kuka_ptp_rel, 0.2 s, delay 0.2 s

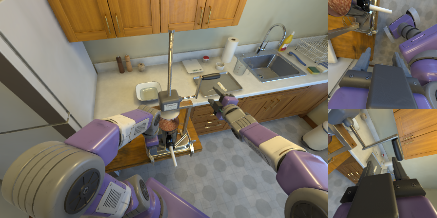R joints -46 25 -26 113 -45 -26 -49, 541 91 494, 71 65 -27, 35 2 94, 55. L joints 54 -21 43 141 -7 50 -53, 244 235 346, 0 -1 -100, -71 -71 1, 64. Torso joints 398. Camera 34 40 966, 53 33 -78, 53 -85 0

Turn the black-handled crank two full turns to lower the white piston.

R: PTP_REL {A1 2.36, A2 1.74, A3 0.82, A4 -4.99, A5 -6.07, A6 -1.97, A7 2.08}
L: PTP_REL {A1 -0.07, A2 -0.10, A3 0.03, A4 0.06, A5 0.07, A6 0.01, A7 0.03}
